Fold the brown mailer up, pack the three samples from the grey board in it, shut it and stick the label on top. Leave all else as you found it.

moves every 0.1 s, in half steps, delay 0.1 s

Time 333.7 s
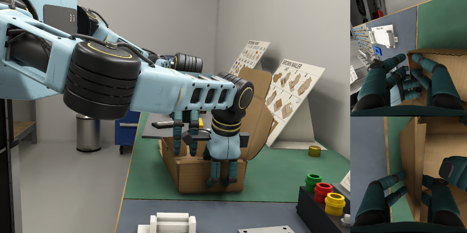C513 R526580451497596529488471595005t518488627i519509627m481511627r481490627e473517382 L507563454499574433501567574011t519514631i519486631m481487631r481514631e481531562

R474498505500516500500 L481504510500510500500
R476498504502514500500 L483504510500510500500
R480500504502510502500 L486504505
hold
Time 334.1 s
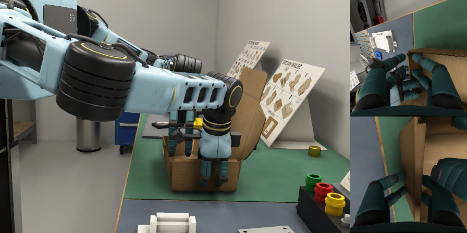C513 R522580452500596529496471596005t518488627i519509627m481511627r481490627e471517380 L504563456496574433505567574011t519514631i519486631m481487631r481514631e481531564

L494500501
hold
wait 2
L500502496498494500500
L503508492496486500500
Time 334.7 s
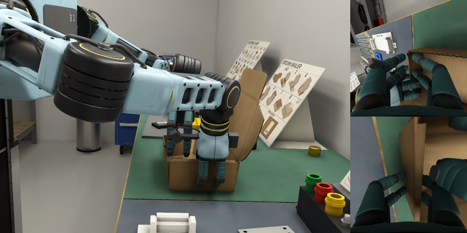C513 R521580452499596529498471596005t518488627i519509627m481511627r481490627e471517379 L504564456495574433506567574011t519514631i519486631m481487631r481514631e480531564

L505512489494480501500
L505512489494480499500
L503514492496484498500
L501516494498488498500
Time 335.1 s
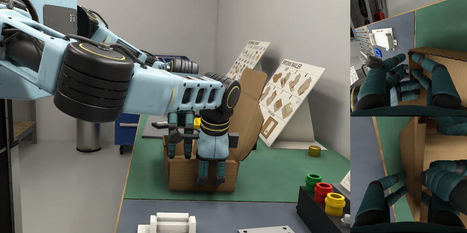C513 R521580452499596529498471596005t518488627i519509627m481511627r481490627e471517379 L505565454501573431499569573011t519514631i519486631m481487631r481514631e479533564

L500518498
L498520500
L498520502
L498518502
